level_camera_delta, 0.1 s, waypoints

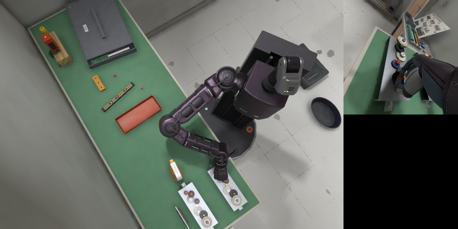R 243 1331 34, 0 100 0, 15 0 -99, 3, tips 15 27 90, 15 49 91, 6 37 57, -8 35 51, -18 34 46. Base. Camera 2234, 0 97 25, 100 0 0

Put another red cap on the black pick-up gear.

R500501500500500500497t501503499i500497498m500500500r500500499l501500500 B500500500
